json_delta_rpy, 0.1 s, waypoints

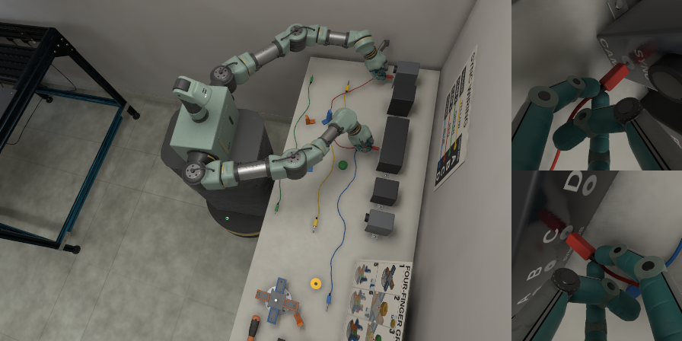R 673 100 52, 50 -4 -87, -86 8 -50, 14, tips 0 28 102, 8 2 146, -8 3 146. L 706 473 52, 50 -5 -87, 86 -8 50, 14, tips 0 -28 102, 5 -2 145, -11 -2 147. Base. Camera 563 -563 1437, -24 32 -91, 96 19 -19

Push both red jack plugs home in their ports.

{"right": {"position": {"x": 9.9, "y": -1.1, "z": 0.9}, "rotation": {"roll": 0.0, "pitch": -0.2, "yaw": 0.0}, "grip": 0.14, "thumb": {"thumb_x": 0.0, "thumb_y": -0.2, "thumb_z": -0.9}, "index": {"index_x": -20.7, "index_y": -4.2, "index_z": -11.9}, "middle": {"middle_x": 20.6, "middle_y": -4.6, "middle_z": -11.9}}, "left": {"position": {"x": 9.9, "y": -1.3, "z": 1.4}, "rotation": {"roll": 0.1, "pitch": -0.4, "yaw": 0.0}, "grip": 0.09, "thumb": {"thumb_x": 0.0, "thumb_y": 0.1, "thumb_z": 0.0}, "index": {"index_x": -17.8, "index_y": 4.6, "index_z": -11.5}, "middle": {"middle_x": 12.3, "middle_y": 2.7, "middle_z": -5.5}}, "base": {"forward": 0.1, "left": -0.3, "turn_left": 0.0}}
